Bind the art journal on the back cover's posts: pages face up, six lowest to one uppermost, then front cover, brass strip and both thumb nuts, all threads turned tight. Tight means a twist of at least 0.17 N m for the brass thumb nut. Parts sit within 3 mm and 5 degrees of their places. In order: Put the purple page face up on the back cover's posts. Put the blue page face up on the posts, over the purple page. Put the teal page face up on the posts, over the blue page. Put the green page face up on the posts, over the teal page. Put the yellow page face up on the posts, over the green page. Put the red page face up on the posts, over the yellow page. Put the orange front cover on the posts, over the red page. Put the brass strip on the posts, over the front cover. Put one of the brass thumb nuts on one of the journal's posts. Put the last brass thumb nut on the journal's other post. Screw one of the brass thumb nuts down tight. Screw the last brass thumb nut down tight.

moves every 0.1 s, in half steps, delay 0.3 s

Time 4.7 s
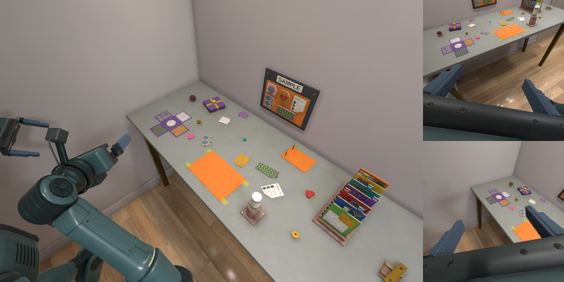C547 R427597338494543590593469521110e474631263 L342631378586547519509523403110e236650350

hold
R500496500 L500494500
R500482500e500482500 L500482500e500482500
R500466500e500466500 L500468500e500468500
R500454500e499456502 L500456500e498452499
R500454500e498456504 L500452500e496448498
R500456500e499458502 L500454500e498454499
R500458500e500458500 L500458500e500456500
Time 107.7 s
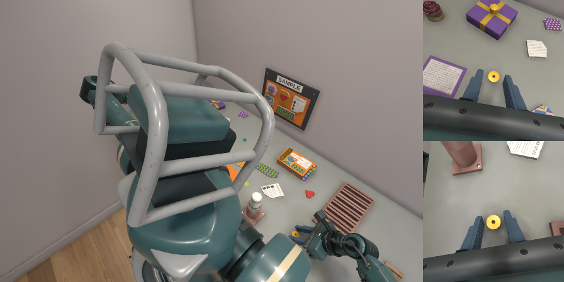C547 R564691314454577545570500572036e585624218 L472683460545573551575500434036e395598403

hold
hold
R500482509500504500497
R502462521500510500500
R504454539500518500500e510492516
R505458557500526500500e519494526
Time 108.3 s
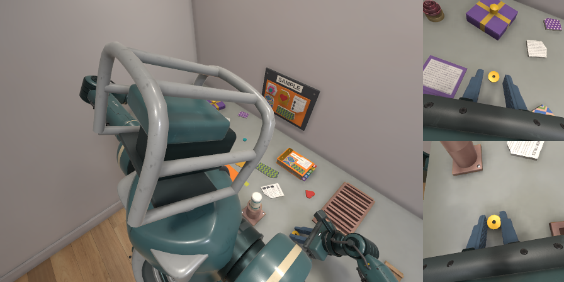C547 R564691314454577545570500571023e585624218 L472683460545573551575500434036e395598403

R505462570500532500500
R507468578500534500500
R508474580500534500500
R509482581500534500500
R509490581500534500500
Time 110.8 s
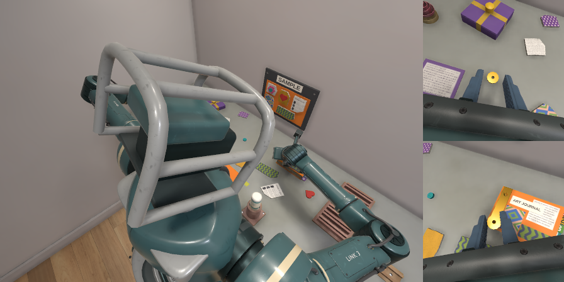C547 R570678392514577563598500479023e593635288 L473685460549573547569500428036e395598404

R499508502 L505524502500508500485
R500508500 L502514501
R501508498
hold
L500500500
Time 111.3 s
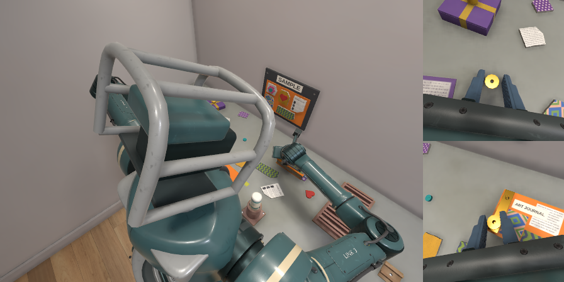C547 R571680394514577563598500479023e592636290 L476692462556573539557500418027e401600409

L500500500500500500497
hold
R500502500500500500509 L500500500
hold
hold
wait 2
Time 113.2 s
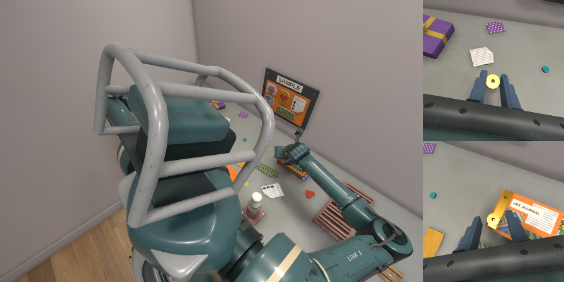C547 R571676392510577563599500484048e594633287 L502681446566564538550500413024e399615410

R524502485499466502535 L588494445502518501500e570590510
R524504485501466503500 L589496444501518503500e580572512
R524504485505466504500 L586498445498520505500
R524506487506466505500 L585502444497522507500
R521506488509466504500 L585504444499524508500
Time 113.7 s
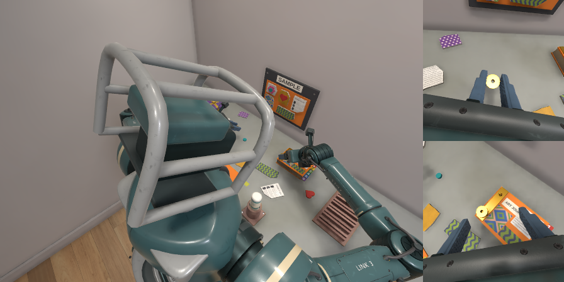C547 R577675387491578561599501513093e597630280 L527677431573561531539501408024e412642413

R521508488511468505500 L586506445498524510500
R523508488513470506500 L585504444498522510500
R522510490515470507500 L585504444497524507500
R519510491518470508500 L584504446497524507500
R519510491520472509500 L584504446498524510500
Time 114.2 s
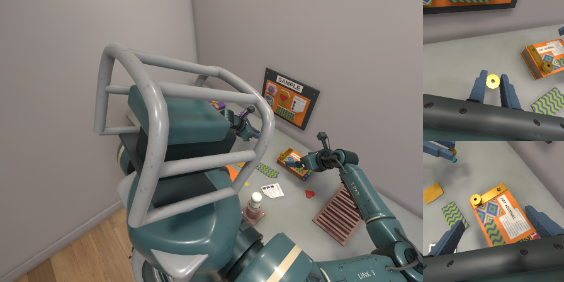C547 R584677384468573560590503543110e596635275 L551677416573566515519502402024e438655415

R519510493518474508500 L576502449499522508500
R511506496514484504500 L545502468498512504500
L514500489
L499498502500500500500
hold
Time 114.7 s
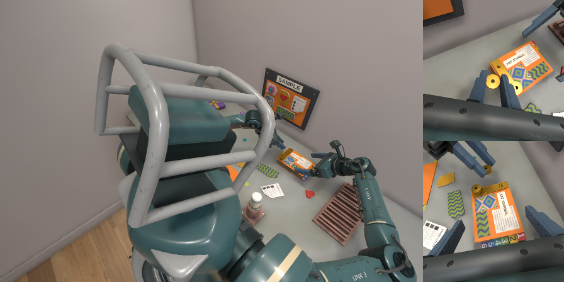C547 R589679381449562560577502564110e594643278 L573678403569572500499501400024e465656412

hold
R500512500 L500500500
R501524498502502501500
R499530497
R501526498501502503500
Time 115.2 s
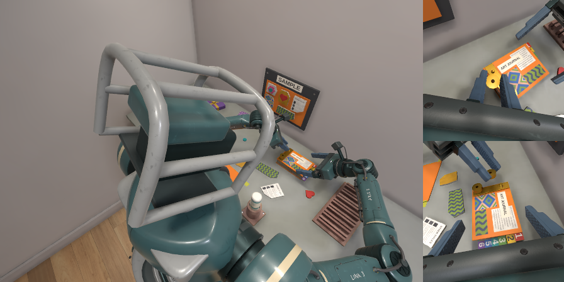C547 R590680381445558560574499568110e593643278 L576678400568573497495500400024e467656412

R500516500
R500504500
hold
R500500500500500500478
hold
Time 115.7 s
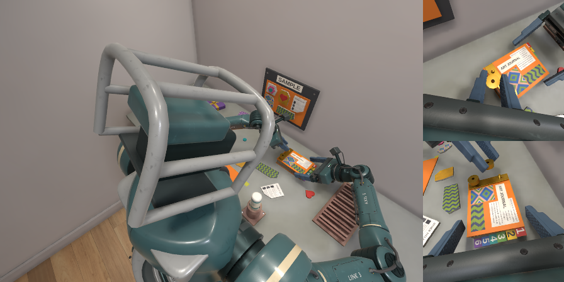C547 R590686381445557561574500567110e592647278 L576678400568573497495500400024e467656412

hold
hold
hold
hold
R500500500500500500494
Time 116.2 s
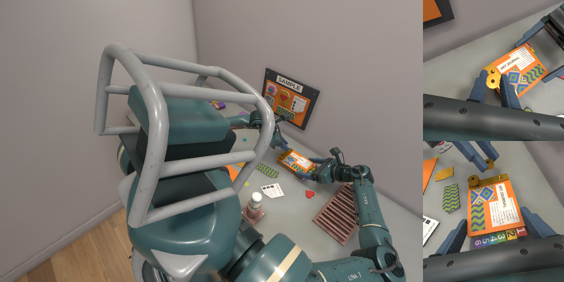C547 R590686381445557561574500567092e592647278 L576678400568573497495500400024e467656412

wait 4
L512502499
L521504498
L525504498
L522506499
L516506498
L511506500
L506506501
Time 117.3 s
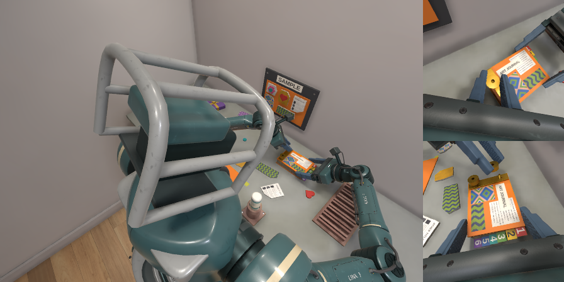C547 R590686381445557561574500567092e592647278 L580679400568573497495500400024e470656411

L503508499
L500510500
L500508500
L500508500
hold
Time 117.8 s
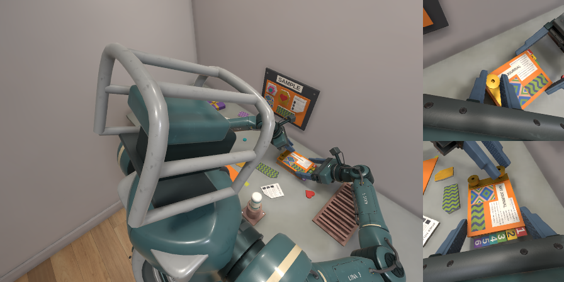C547 R590686381445557561574500567092e592647278 L583681400568573497495500400024e473656410

hold
L500498500
R500500500 L501492498
L500492500
hold
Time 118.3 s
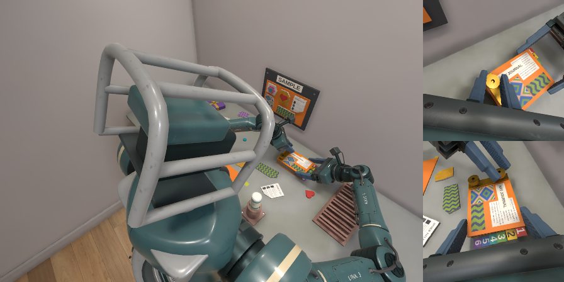C547 R590686381445557561574500567092e592647278 L583682400568573497495500400024e472657409

L500498500
hold
L498506499
L498508499
hold
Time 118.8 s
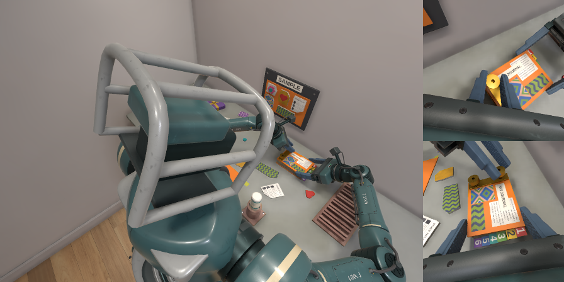C547 R590686381445557561575500567092e592647278 L583681400568573497495500400024e472656410

hold
L500502500500500500509
hold
hold
hold
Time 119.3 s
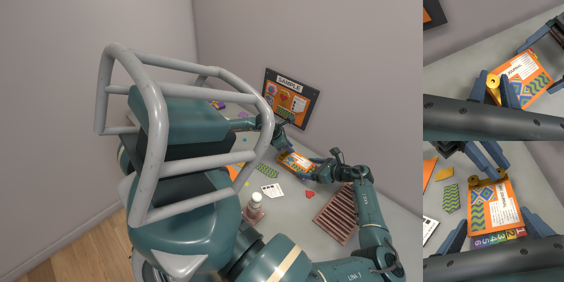C547 R590686381445557561574500567092e592647278 L583682400568573497495500400024e472657409

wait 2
L500496500500500515500
L498494499500500529500
L498492499501500531500
L496494498500500533500
L496492498502500534500
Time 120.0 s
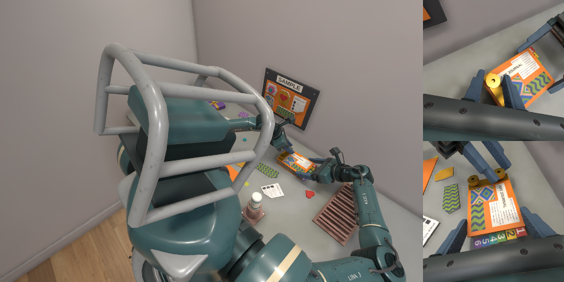C547 R590686381445557561574500567092e592647278 L582682400565576497496500400033e474655409

L496492498503502532500
L496496498500502533500
L496498498500500533500
L497498497503500532500
L497498497503500532500
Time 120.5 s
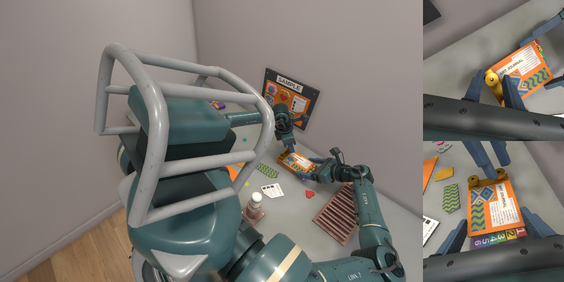C547 R590686381445557561574500567092e592647278 L582680400539592498495500400033e488645408

L496498498501500531500
L496498498499500530500
L498498499500500520500
hold
hold
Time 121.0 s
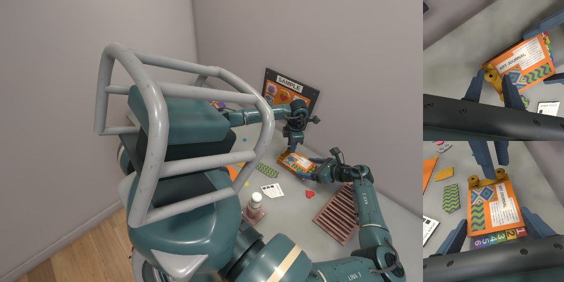C547 R590686381445557561574500567092e592647278 L581680400508600499496500400033e502635400

hold
L501506503
L499510506
L499512506
L500512504
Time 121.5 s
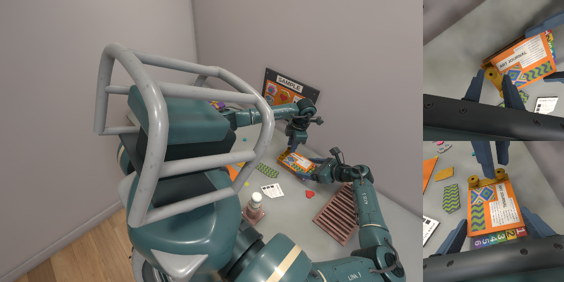C547 R590686381445557561574500567092e592647278 L581680400500600499496499400033e507632396

L499514502
L499514502
hold
hold
hold
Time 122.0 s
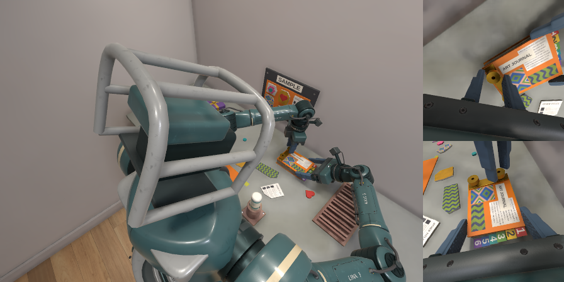C547 R590686381445557561574500567092e592647278 L581683401500600499496499400033e506633396

L500500500500544500488
L500500500501590498500
L500500500499606497500
L500500500498606499500
L502500501498606499500
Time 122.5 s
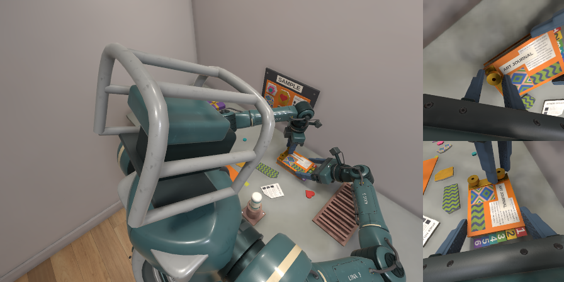C547 R590686381445557561574500567092e592647278 L581684402500600500482500402029e506633396

L502500501498606499496
L500500500498606499500
L500500500498606499500
L500500500498606499500
L500500500498606499500
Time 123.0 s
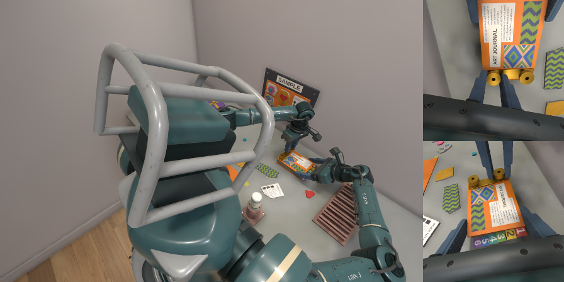C547 R590686381445557561575500567092e592647278 L581684402499600500407500462024e506631396

L500500500498606499500
L500500500496606498500
L500500500496606498500e500502500
L500500500498598499500
L500500500498568499500
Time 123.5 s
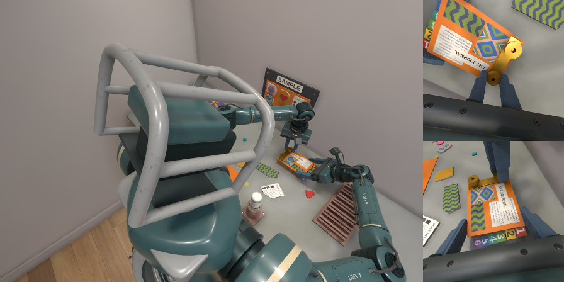C547 R590686381445557561575500567092e592647278 L581684401499600501413499550024e506629397

L500500500498532499500
R500500500
hold
hold
L500500500500456500510
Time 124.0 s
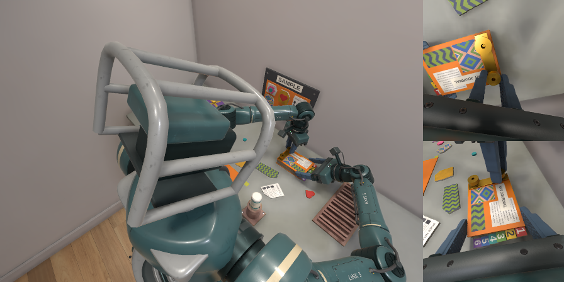C547 R590686381445557561575500567092e592646278 L581684401500600501477499597024e506629397

L500500500500412500506
L500500500500396500500
L500500500502394501500
L500500500501394503500
L501500498500394500500
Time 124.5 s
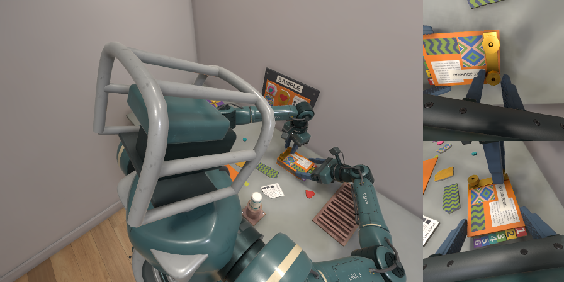C547 R590686381445557561574500567092e592646278 L581684401500600500448500585034e506629397

L500500500502396501500e499510497
L499500502502396501500
L501502498501394503500
L500500500502394501500
L500500500502394501500
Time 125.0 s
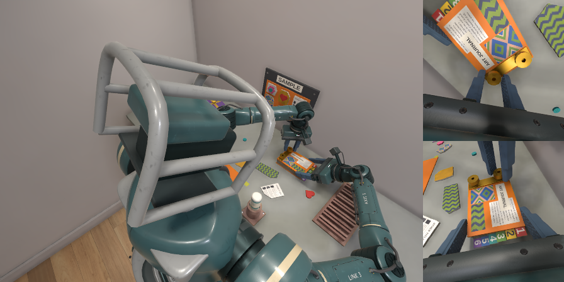C547 R590686381445557561574500567092e592646278 L581684402500600500400500502030e506630397

L500500500500394500500
L500500500500394500500e502514496
L498500499502394501500
L498502499501394503500
L500500500501394503500
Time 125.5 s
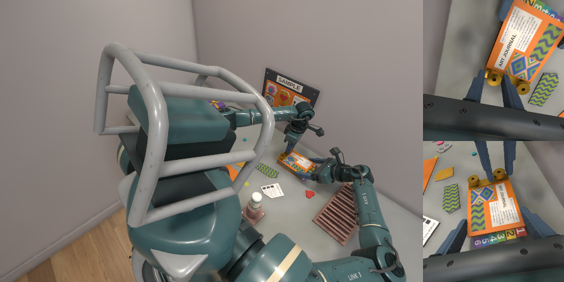C547 R590686381445557561575500567092e592646278 L581684401500600500445500416030e506632396

L500500500501394503500
L501500498502394501500
L501500498502396501500
L500500500501396503500
L500500500501396503500
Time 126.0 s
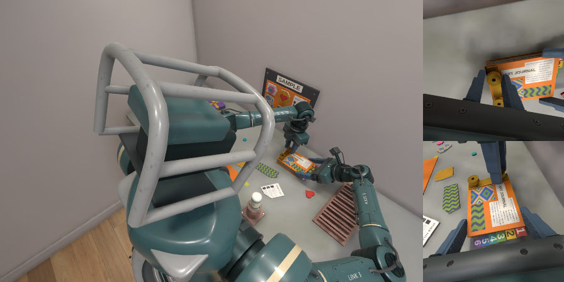C547 R590686381445557561574500567092e592646278 L581684402500600499542499409030e506634395

L500500500504394502500e501514492
L500500500502394501500
L498500499501394503500
L500500500501394503500
L500500500502394501500
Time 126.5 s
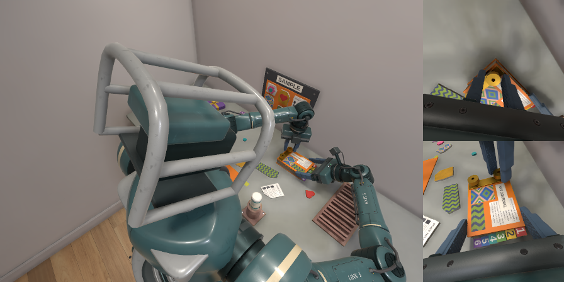C547 R590686381445557561574500567092e592647278 L581684402500600500599500486030e507636394

L498500499502394501500
L498500499501400503500
L500500500501434503500
L500500500500476500491
L500500500500536500500e498504495
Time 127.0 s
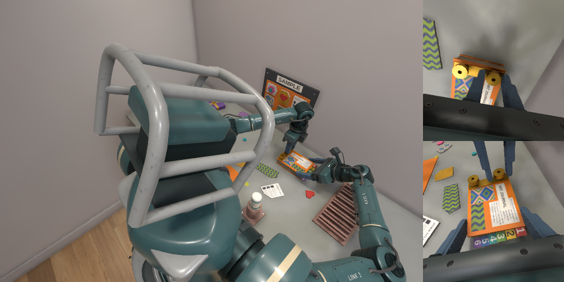C547 R590686381445557561575500567092e592647278 L581684402501600500564500576030e507639393

L500500500499582497500
L501500498499602497500
L500500500498606499500
L500500500498606499496
L500500500499606497500
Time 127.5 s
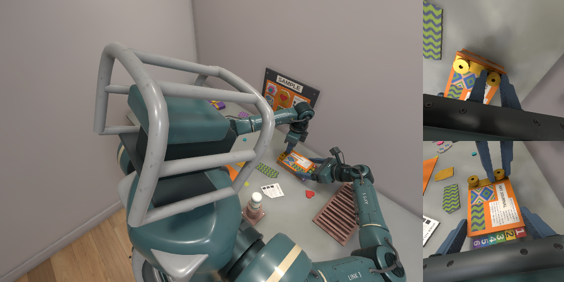C547 R590686381445557561574500567092e592646278 L581684401500600500565500576024e507639392

L500500500498606499500
L500500500498606499500
L500500500496606498500
L500502500496606498500
L500500500499606497500
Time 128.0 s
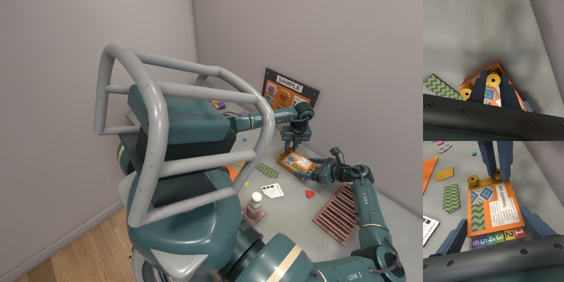C547 R590686381445557561574500567092e592646278 L581684401500600500599500486023e507636394

L499500502499606497500
L499500502496604498500
L499500502496606498500
L499500502498606499500e500500500
L499500502498604499500
